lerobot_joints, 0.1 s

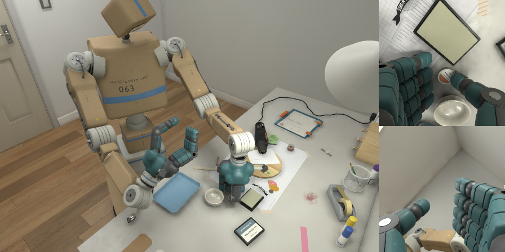R joints 55 6 40 141 -97 54, 608 19 1106, -25 72 65, 46 68 -57, 43, tips 0 -36 180, 43 33 184, 14 33 184, -14 33 184, -43 33 184. L joints 62 12 46 15 -102 161, 700 201 782, 0 -1 -100, 88 -47 0, 31, tips 0 29 180, 43 -27 184, 14 -27 184, -14 -27 184, -43 -27 184. Torso joints 418. Camera 1215 -252 1605, -72 36 -59, 44 90 0
{"right_j1.pos": 55.4, "right_j2.pos": 5.8, "right_j3.pos": 40.1, "right_j4.pos": 140.7, "right_j5.pos": -97.0, "right_j6.pos": 54.5, "right_grip.pos": 28, "right_thumb_x.pos": 0.0, "right_thumb_y.pos": -35.8, "right_thumb_z.pos": 180.0, "right_index_x.pos": 42.7, "right_index_y.pos": 33.2, "right_index_z.pos": 183.7, "right_middle_x.pos": 14.2, "right_middle_y.pos": 33.2, "right_middle_z.pos": 183.7, "right_ring_x.pos": -14.2, "right_ring_y.pos": 33.2, "right_ring_z.pos": 183.7, "right_little_x.pos": -42.7, "right_little_y.pos": 33.2, "right_little_z.pos": 183.7, "left_j1.pos": 61.6, "left_j2.pos": 11.5, "left_j3.pos": 46.1, "left_j4.pos": 14.9, "left_j5.pos": -102.4, "left_j6.pos": 161.1, "left_grip.pos": 20, "left_thumb_x.pos": 0.0, "left_thumb_y.pos": 29.4, "left_thumb_z.pos": 180.2, "left_index_x.pos": 42.7, "left_index_y.pos": -27.0, "left_index_z.pos": 183.6, "left_middle_x.pos": 14.2, "left_middle_y.pos": -27.0, "left_middle_z.pos": 183.6, "left_ring_x.pos": -14.2, "left_ring_y.pos": -27.0, "left_ring_z.pos": 183.6, "left_little_x.pos": -42.7, "left_little_y.pos": -27.0, "left_little_z.pos": 183.6, "t1.pos": 418.1}

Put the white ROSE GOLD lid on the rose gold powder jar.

{"right_j1.pos": 55.5, "right_j2.pos": 5.8, "right_j3.pos": 39.9, "right_j4.pos": 140.7, "right_j5.pos": -97.1, "right_j6.pos": 54.4, "right_grip.pos": 28, "right_thumb_x.pos": 0.0, "right_thumb_y.pos": -36.4, "right_thumb_z.pos": 180.2, "right_index_x.pos": 42.7, "right_index_y.pos": 33.1, "right_index_z.pos": 183.8, "right_middle_x.pos": 14.2, "right_middle_y.pos": 33.1, "right_middle_z.pos": 183.8, "right_ring_x.pos": -14.2, "right_ring_y.pos": 33.1, "right_ring_z.pos": 183.8, "right_little_x.pos": -42.7, "right_little_y.pos": 33.1, "right_little_z.pos": 183.8, "left_j1.pos": 61.6, "left_j2.pos": 11.5, "left_j3.pos": 45.7, "left_j4.pos": 14.9, "left_j5.pos": -102.2, "left_j6.pos": 161.0, "left_grip.pos": 20, "left_thumb_x.pos": 0.0, "left_thumb_y.pos": 30.1, "left_thumb_z.pos": 180.4, "left_index_x.pos": 42.7, "left_index_y.pos": -27.1, "left_index_z.pos": 183.5, "left_middle_x.pos": 14.2, "left_middle_y.pos": -27.1, "left_middle_z.pos": 183.5, "left_ring_x.pos": -14.2, "left_ring_y.pos": -27.1, "left_ring_z.pos": 183.5, "left_little_x.pos": -42.7, "left_little_y.pos": -27.1, "left_little_z.pos": 183.5, "t1.pos": 417.9}
